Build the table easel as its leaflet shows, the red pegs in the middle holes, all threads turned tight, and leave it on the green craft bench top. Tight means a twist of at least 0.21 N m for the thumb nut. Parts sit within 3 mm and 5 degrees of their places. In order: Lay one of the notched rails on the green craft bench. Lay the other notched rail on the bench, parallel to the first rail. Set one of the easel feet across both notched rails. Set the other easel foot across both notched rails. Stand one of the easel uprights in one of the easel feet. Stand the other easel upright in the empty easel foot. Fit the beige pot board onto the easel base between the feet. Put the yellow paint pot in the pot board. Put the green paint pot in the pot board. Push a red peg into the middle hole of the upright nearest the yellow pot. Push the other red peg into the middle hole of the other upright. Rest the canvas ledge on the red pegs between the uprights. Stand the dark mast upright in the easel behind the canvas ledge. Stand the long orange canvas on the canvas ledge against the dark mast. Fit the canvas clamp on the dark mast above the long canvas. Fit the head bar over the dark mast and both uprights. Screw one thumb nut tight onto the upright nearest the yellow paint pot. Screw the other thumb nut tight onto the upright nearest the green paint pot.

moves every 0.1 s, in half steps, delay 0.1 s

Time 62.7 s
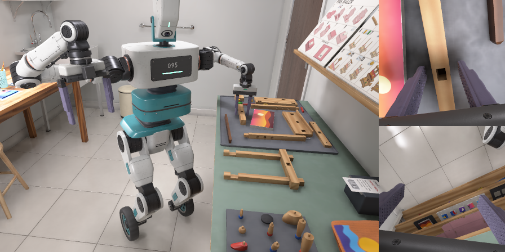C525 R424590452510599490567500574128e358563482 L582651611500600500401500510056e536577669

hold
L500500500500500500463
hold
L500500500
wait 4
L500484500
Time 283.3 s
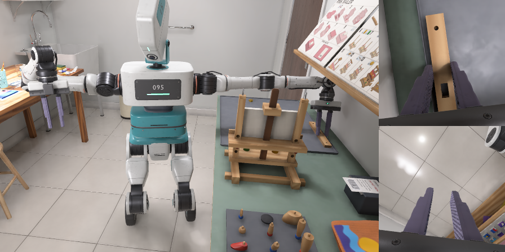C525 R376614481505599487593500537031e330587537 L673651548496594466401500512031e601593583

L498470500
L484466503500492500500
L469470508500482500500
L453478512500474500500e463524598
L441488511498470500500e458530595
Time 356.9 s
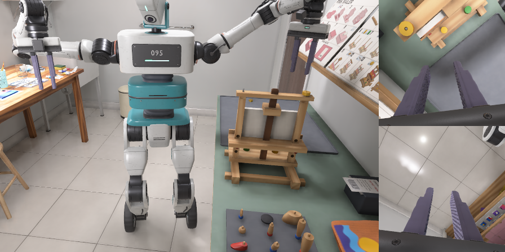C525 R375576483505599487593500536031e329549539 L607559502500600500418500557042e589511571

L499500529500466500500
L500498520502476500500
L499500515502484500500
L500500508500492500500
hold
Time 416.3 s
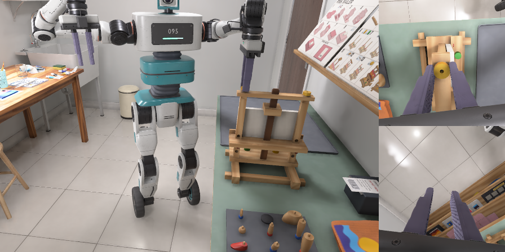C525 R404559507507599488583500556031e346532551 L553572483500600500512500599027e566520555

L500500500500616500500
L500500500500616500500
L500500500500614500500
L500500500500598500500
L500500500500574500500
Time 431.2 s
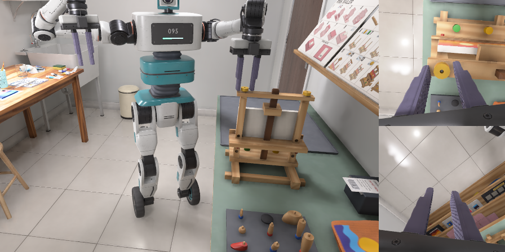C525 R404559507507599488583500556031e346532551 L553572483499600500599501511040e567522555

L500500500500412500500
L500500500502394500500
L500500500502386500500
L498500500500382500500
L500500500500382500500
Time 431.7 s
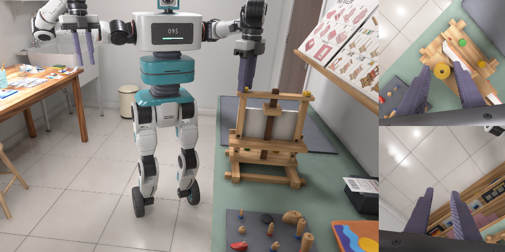C525 R404559507507599488583500556031e346532551 L553572483499600500558500582040e566521555

L502500500500384500500
L500500500500384500500e500488502
L500500500500384500500
L500500500500384500500
L500500500500382500500
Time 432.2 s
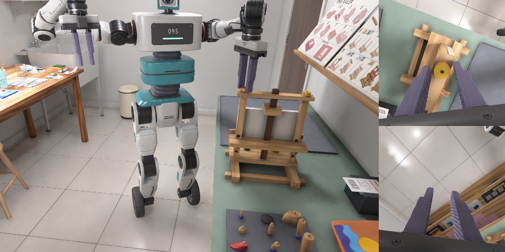C525 R404559507507599488583500556031e346532551 L553572483500600500452500588040e566520555

L500500500500382500500
L500500500500384500500
L500500500500384500500
L500500500500384500500
L500500500500384500500
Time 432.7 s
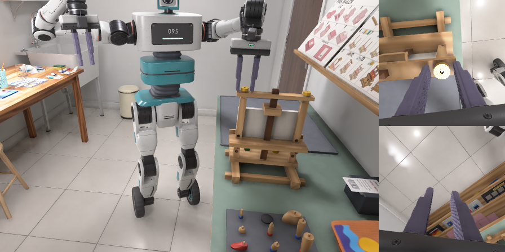C525 R404559507507599488583500556031e346532551 L553572483500600500400500495040e566519556

L500500500500382500500
L500500500500382500500
L500500500500384500500
L500500500500384500500
L500500500500384500500
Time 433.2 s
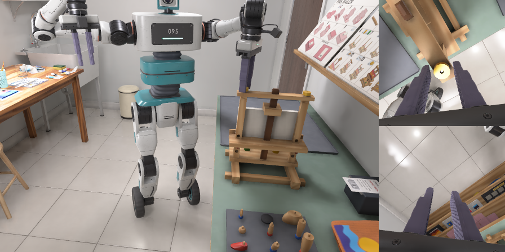C525 R404559507507599488583500556031e346532551 L553572483500600500461500408040e566518556

L500500500500384500500
L500500500500386502500
L500500500500402502500
L500500500502426500460
L498500500502458500500
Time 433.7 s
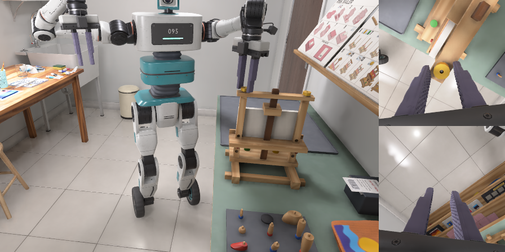C525 R404559507507599488583500556031e346532551 L553572483499600500566500425040e566518556

hold
hold
hold
hold
L502500500500506500500
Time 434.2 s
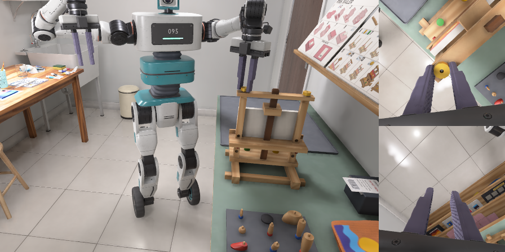C525 R404559507507599488583500556031e346532551 L553572483499600500574501433027e566518556

L502500500500530500500
L500500500500558500500
L500500500500588500500
L500500500498608500500
L500500500498614500500
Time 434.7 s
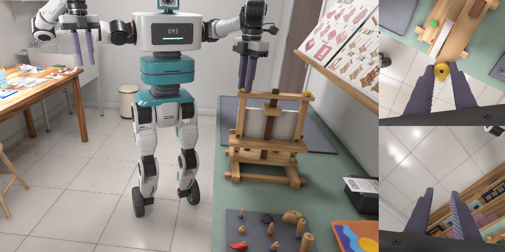C525 R404559507507599488583500556031e346532551 L553572483499600500530501405026e566518556

L500500500498616500500
L500500500498618500500
L500500500500618500500
L500500498500616500500
L500500500498616500500
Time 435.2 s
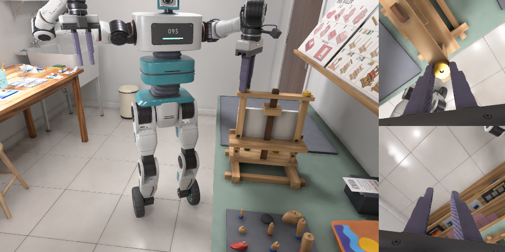C525 R404559507507599488583500556031e346532551 L553572483500600500436500423026e566519555

L500500500498616500500
L500500500500618500500
L500500500500618500500
L500500500500616500500
L500500500500616500500
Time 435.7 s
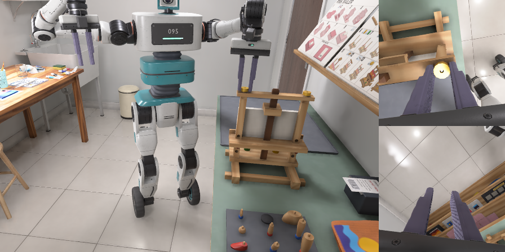C525 R404559507507599488583500556031e346532551 L553572483500600500403500524026e566520555

L498500500500618500500
L498500500500618500500
L498500500500618500500
L498500500500616500500
L498500500500616500500
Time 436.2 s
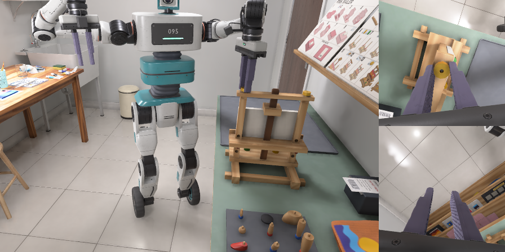C525 R404559507507599488583500556031e346532551 L553572483500600500479500598026e566521555

L498500502500618500500
L498500502500618500500
L498500500500616500500
L500500500500614500500
L500500500500598500500
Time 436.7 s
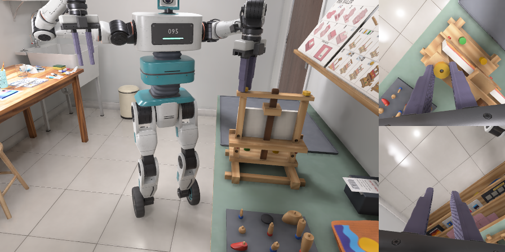C525 R404559507507599488583500556031e346532551 L553572483500600500579500562026e567521555

L500500502500574500500
L500500502500540500500
L500500500500514500500
hold
hold
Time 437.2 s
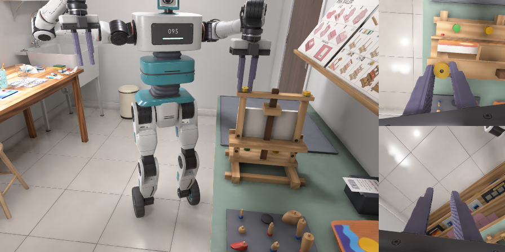C525 R404559507507599488583500556031e346532551 L553572483499600500600501510026e567522555

L500500500500500500514
hold
hold
hold
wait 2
L500500500500494500500
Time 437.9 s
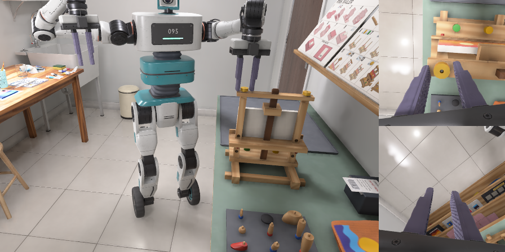C525 R404559507507599488583500556031e346532551 L553572483500600500600501509040e567522555

L500500500502470500500
L500500500502440500500
L500500500500412500500
L502500500500394500500
L502498500500386500500
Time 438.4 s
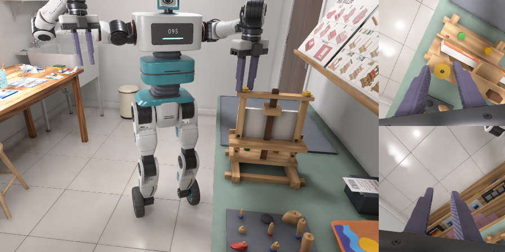C525 R404559507507599488583500556031e346532551 L553572483499600500574500567040e566522555

L500498500500382500500
L500500500500382500500
L500500500500384500500
L500500500502384500500
L500500500502384500500
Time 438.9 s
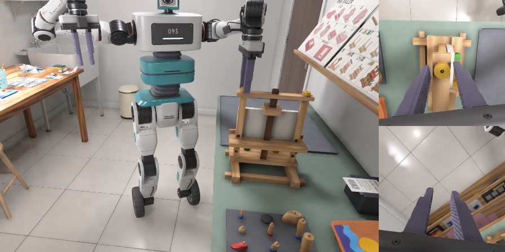C525 R404559507507599488583500556031e346532551 L553572483500600500483500599040e567521555

L498500500500384500500e502490504
L498500500500382500500
L502500500500382500500
L500500500500384500500
L500500500500384500500
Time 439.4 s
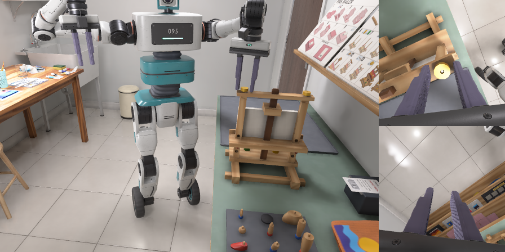C525 R404559507507599488583500556031e346532551 L553572483500600500404500528040e566520555

L500500500500382500500
L500500500500382500500
L500500500500384500500
L500500500502384500500
L500500500502384500500
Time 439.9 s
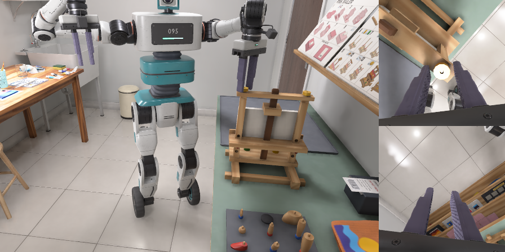C525 R404559507507599488583500556031e346532551 L553572483499600500441500419040e566519556

L500500500500384500500
L500500500500384500500
L500500500500382500500
L500500500502386500500
L500500500502404500500
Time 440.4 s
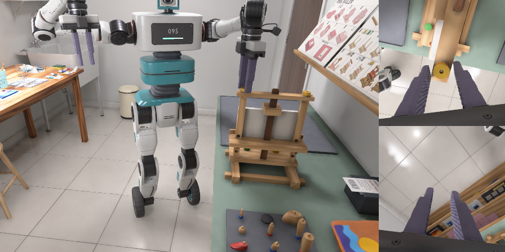C525 R404559507507599488583500556031e346532551 L553572483499600500546500411040e566518556

L500500500500426500460
L500500500500458500500
hold
hold
L500500500500504500500
